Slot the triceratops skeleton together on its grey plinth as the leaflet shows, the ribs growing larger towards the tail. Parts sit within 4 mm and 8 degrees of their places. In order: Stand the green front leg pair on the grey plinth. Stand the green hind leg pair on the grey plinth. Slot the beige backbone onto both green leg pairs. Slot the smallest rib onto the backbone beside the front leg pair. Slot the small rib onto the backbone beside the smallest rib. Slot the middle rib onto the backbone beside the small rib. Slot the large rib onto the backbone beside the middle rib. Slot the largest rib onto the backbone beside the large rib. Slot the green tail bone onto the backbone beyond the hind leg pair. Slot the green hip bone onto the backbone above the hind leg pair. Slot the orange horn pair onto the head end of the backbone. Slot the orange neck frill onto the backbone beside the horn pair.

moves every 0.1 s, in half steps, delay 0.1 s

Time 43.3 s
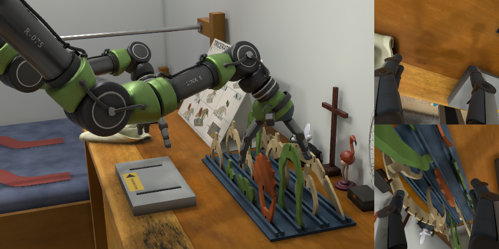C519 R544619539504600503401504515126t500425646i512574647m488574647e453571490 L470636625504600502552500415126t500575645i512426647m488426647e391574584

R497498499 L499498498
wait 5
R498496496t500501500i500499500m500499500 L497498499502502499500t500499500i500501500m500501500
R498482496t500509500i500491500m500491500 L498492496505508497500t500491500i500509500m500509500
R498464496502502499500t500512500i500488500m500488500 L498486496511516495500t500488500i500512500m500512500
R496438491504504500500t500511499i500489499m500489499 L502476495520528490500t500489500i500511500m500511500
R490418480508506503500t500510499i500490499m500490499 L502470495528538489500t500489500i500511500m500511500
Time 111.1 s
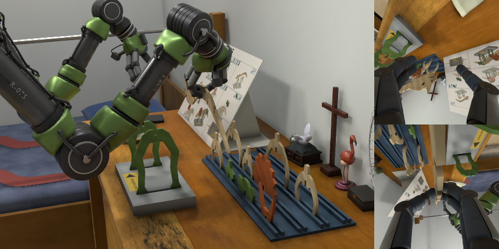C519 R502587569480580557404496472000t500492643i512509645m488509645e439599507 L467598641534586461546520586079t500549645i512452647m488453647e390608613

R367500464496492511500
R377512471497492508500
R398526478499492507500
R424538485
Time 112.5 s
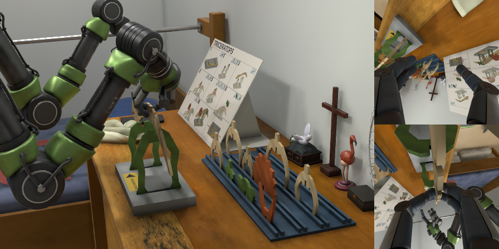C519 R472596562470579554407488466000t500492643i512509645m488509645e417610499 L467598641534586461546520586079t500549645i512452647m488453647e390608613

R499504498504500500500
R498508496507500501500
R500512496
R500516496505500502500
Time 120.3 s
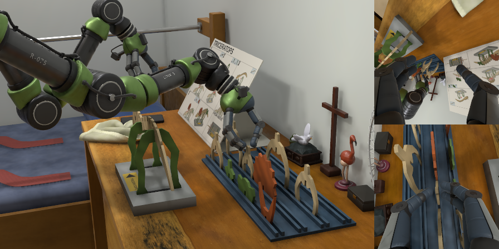C519 R532625574516581443404500473014t500484645i512515646m488515646e444578539 L467598642534586461546520586079t500549645i512452647m488453647e390608613

R496522497t500502500i500499500m500499500
Rt500496502i500503501m500503501
Rt500494503i500505502
Rt500501501i500498501m500498501
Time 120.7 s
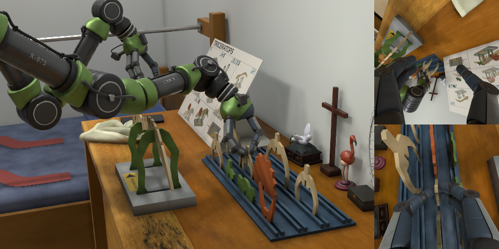C519 R532630574517581443404500472008t500487644i512512646m488512646e444579539 L467598642534586461546520586079t500549645i512452647m488453647e390608613

Rt500504500
Rt500505500i500495500m500496500
Rt500505500i500495500m500495500
Rt500505500i500495500m500495500
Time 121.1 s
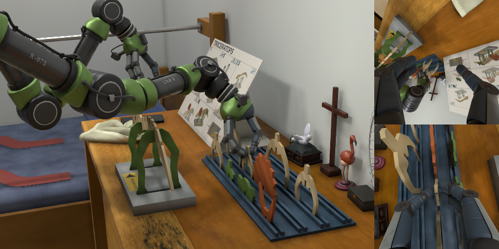C519 R532630574517581443404500472005t500489645i512511647m488511647e444579539 L467598641534586461546520586079t500549645i512452647m488453647e390608613

Rt500503499i500497499m500498499
Rt500510495i500492496m500493496
Rt500517490i500487493m500488493
Rt500518490i500486493m500486493
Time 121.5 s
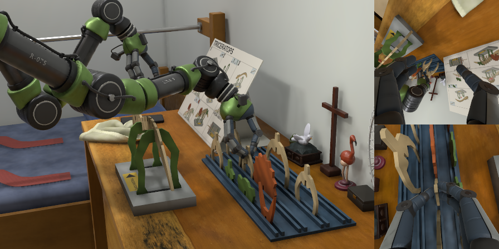C519 R531630574517581443404500472002t500490646i512509647m488509647e444579539 L467598642534586461546520586079t500549645i512452647m488453647e390608613

Ri500485493m500486494
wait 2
R498480496
R498462496
R498436496503502501500
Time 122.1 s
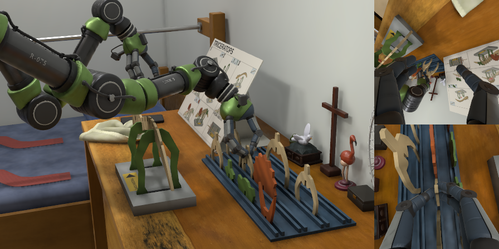C519 R531629574517581443404500472000t500491645i512509646m488509646e444579539 L467598642534586461546520586079t500549645i512452647m488453647e390608613

R496416495504502500500
R489388490511508499500
R480370485518514496500
R471366481532526493500
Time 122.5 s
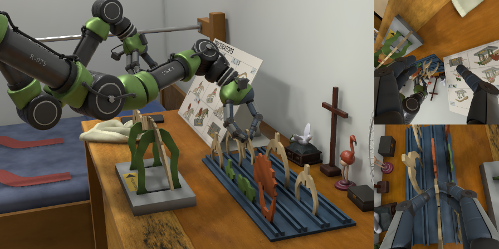C519 R531617574516582445404501474000t500492645i512509646m488509646e444579538 L467598642534586461546520586079t500549645i512452647m488453647e390608613

R463380478545536492500
R463406482553544490500
R466434490557548490500
R473458500559550489500
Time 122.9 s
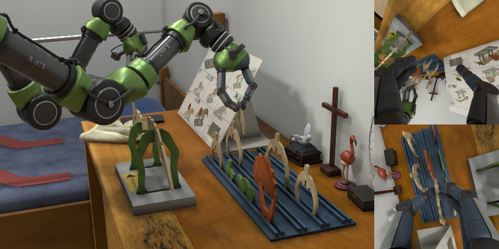C519 R526596571512592463401510493000t500492645i512509646m488509646e444581536 L467598641534586461546520586079t500549645i512452647m488453647e390608613

R478474509559550489500
R483484515557552490500
R487490519557552490500
R489494523557552490500
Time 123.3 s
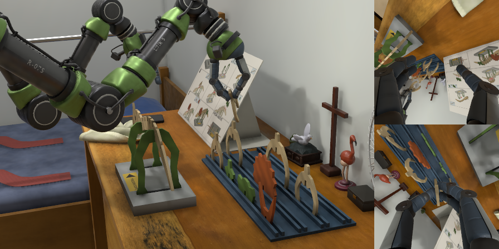C519 R522591573512599494404513526000t500492645i512509646m488509646e444584533 L467598641534586461546520586079t500549645i512452647m488453647e390608613

R492498524558554492500
R493500528556554493500
R494504529557554495500
R493508532556554497500
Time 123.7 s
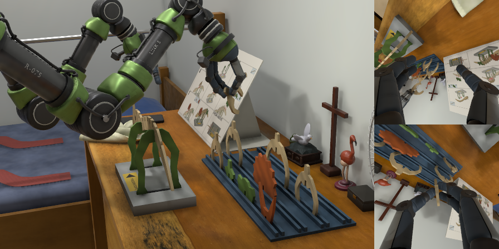C519 R521590579519595523418503557000t500492645i512509646m488509646e442587530 L467598641534586461546520586079t500549645i512452647m488453647e390608613

R493510532557554499500
R489514532558554501500
R484516532556554502500
R478524533556556506500
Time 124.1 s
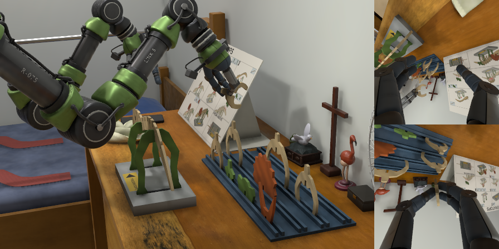C519 R520592585531584545440481578000t500492645i512509646m488509646e438591527 L467598641534586461546520586079t500549645i512452647m488453647e390608613

R469530533555556509500
R458540533555556513500
R445550533553554519500
R433556532547550524500
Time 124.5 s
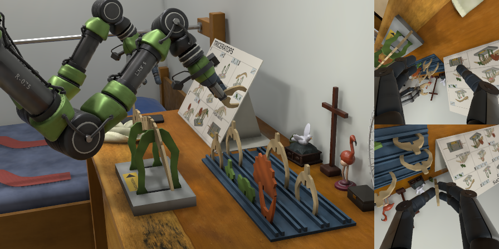C519 R516597592545569557468453582000t500492645i512509646m488509646e432597524 L467598641534586461546520586079t500549645i512452647m488453647e390608613

R427558528541542525500
R433550523530532521500
R447540514519522517500
R468522507510512511500
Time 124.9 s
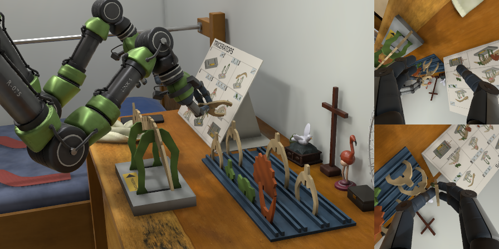C519 R505606597552560560496431572000t500492645i512509646m488509646e423602521 L467598641534586461546520586079t500549645i512452647m488453647e390608613

R483510502
hold
hold
Rt500516492m500485493
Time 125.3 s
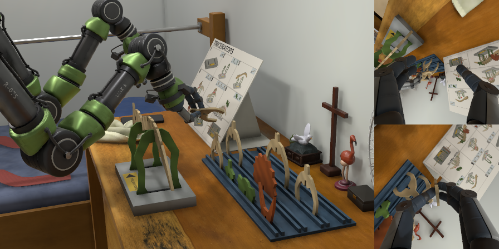C519 R501609598552560560504428569000t500492645i512509646m488509646e421603520 L467598642534586461546520586079t500549645i512452647m488453647e390608613

R498498496502500499500
hold
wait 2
R499494498 L498494496
R499480498e504480503 L498480496e503482501
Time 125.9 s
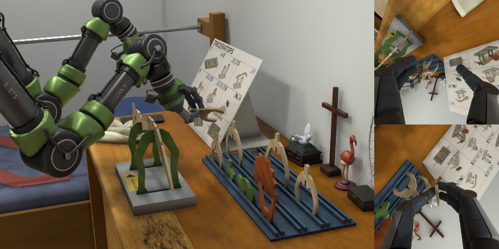C519 R501609598553560560503428569000t500492645i512509646m488509646e421604519 L467598641534586461546520586079t500549645i512452647m488453647e390608613

R499462498e504462503 L499462498e503464501
R498444496e504448503 L499444498e504448503
R498436496e504444505 L496436497e506444504
R498438496e504444505 L496438497e506444504
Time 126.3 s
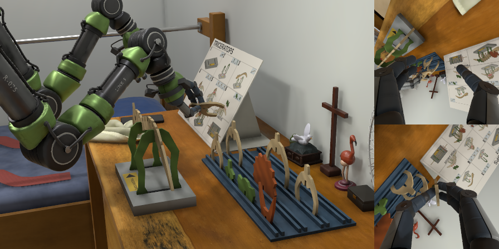C519 R501604598552560560503428569000t500492645i512509646m488509646e421599520 L467593642534586461546520586079t500549645i512452647m488453647e390603613

R498448496e503446501 L498448496e500448500
R498464496e499454498 L498466496e494456496
L498482496
hold
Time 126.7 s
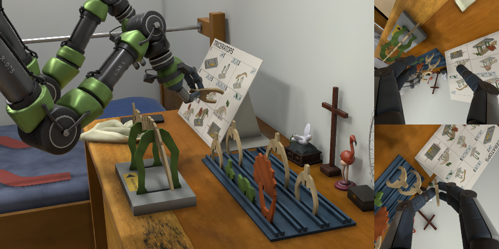C519 R501595598552560560503428569000t500492645i512509646m488509646e421590520 L467583642534586461546520586079t500549645i512452647m488453647e391594613

hold
R499498498
hold
Rt500515493i500484493
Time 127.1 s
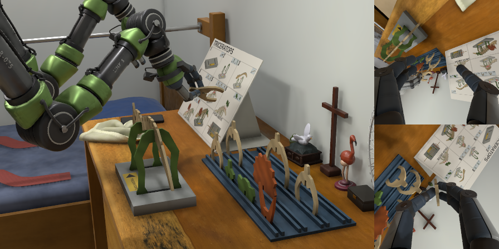C519 R501594598553560560503428569000t500492645i512509646m488509646e421589519 L467583641534586461546520586079t500549645i512452647m488453647e390593613

R496498500501502502500
R487496506506506504500
R478494515514514506500
R466492525524522508500
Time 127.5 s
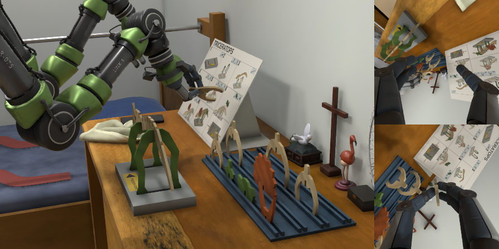C519 R500594599553560560506426568000t500491645i512508646m488509646e421589520 L467583641534586461546520586079t500549645i512452647m488453647e390593613

R455490531531532514500
R447486532537540518500
R442482528542548522500
R443480521543552526500
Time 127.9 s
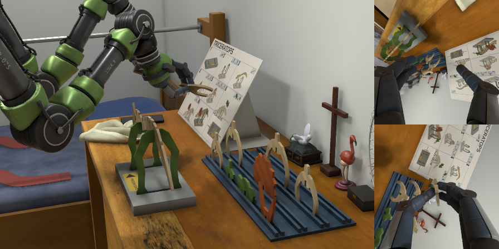C519 R492592605562552559527416547000t500491645i512508646m488509646e417590520 L467583642534586461546520586079t500549645i512452647m488453647e390593613

R445478511543554528500
R448478498541556529500
R451476490539556530500
R454476482536558529500
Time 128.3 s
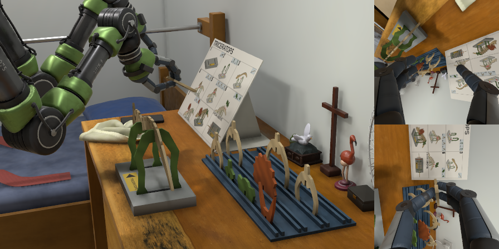C519 R484589606570550551548414517000t500491645i512508646m488509646e414591519 L467583642534586461546520586079t500549645i512452647m488453647e390593613

R457476476534558530500
R458476469535558532500
R460476464535558532500
R462476458534560533500
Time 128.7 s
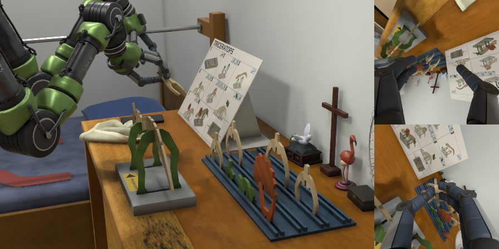C519 R477585602576554537563425481000t500491645i512508646m488509646e411592518 L467583642534586461546520586079t500549645i512452647m488453647e390593613

R465478455534560533500
R467480454534560533500
R466482452534558533500
R468484451535558532500
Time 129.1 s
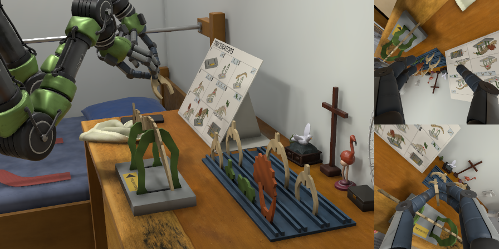C519 R471582595575563521563444446000t500491645i512508646m488509646e409593517 L467583641534586461546520586079t500549645i512452647m488453647e390593613

R469488450535558532500
R472494451535558532500
R476504454537556531500
R483520459536554529500
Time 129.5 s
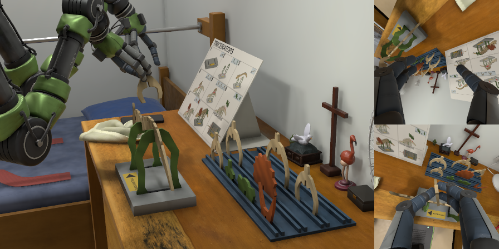C519 R466580587567573511547469418000t500491645i512508646m488509646e407595513 L467583641534586461546520586079t500549645i512452647m488453647e390593613

R488538466534548524500
R494552474527536518500
R497562484517524512500
R499560489510514506500
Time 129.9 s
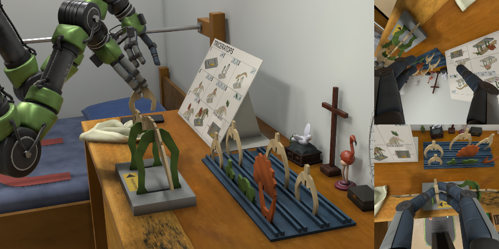C519 R464587582559580509527491404000t500491645i512508646m488509646e403597505 L467583641534586461546520586079t500549645i512452647m488453647e390593613

R499552494
R498532496
hold
hold
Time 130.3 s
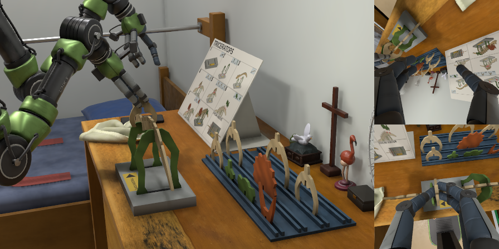C519 R464595581558581508522494403000t500491645i512508646m488509646e399599499 L467583641534586461546520586079t500549645i512452647m488453647e390593613

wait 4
R500502496502500499500
R502504495
R502510495503500501500
R500516496
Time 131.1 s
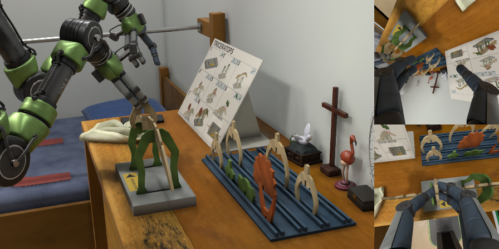C519 R465596581558581509523494403000t500491645i512508646m488509646e399599498 L467583641534586461546520586079t500549645i512452647m488453647e390593613

R498520496
R498520496
R499520498
R499520498i500484492
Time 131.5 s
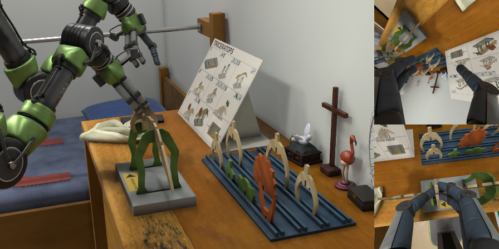C519 R465599581557581509523495403000t500491645i512508646m488509646e398599496 L467583641534586461546520586079t500549645i512452647m488453647e390593613

R499522498
R499522498
R499520498
R498520496
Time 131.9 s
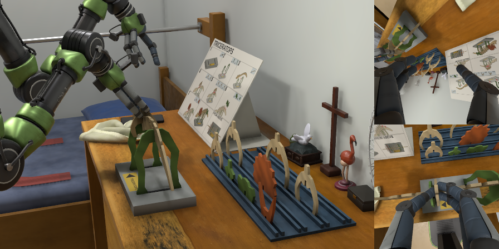C519 R465602581558581510523495403000t500491645i512508646m488508646e397599495 L467583641534586461546520586079t500549645i512452647m488453647e390593613

R499514498
hold
R499506498
R499504498
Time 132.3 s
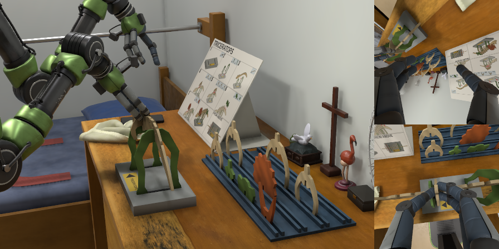C519 R465603581558581510522496403000t500491645i512508646m488509646e397599494 L467583641534586461546520586079t500549645i512452647m488453647e390593613

hold
hold
L499498498
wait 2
Rt500508497i500492496m500492497
